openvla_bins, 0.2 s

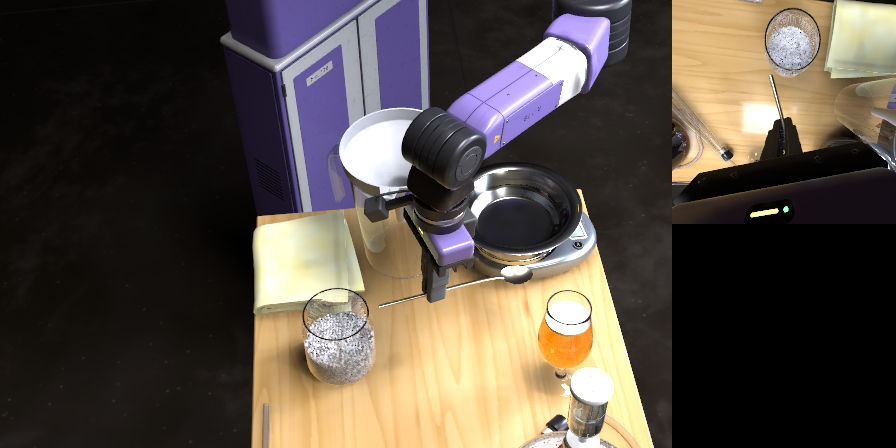R 131 86 1379, 3 66 75, -36 -69 63, 5. Camera 1217, -8 -68 -73

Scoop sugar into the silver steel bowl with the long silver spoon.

118 122 107 114 105 119 0
